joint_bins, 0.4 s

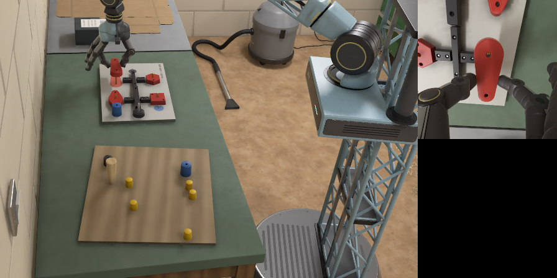R joints 25 62 9 63 -9 56 -30, 865 -308 950, -1 1 -100, 97 24 -1, 32, tips 0 -29 176, 30 103 172, 0 26 178, -30 103 172. Torso joints 619. Base. Camera 540 1535 2031, -3 -79 -61, -100 -3 9

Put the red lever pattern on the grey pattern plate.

128 132 126 122 129 131 131 29 128 128 128 128 128 128 128 128 128 128 128 128 128 128 128 128
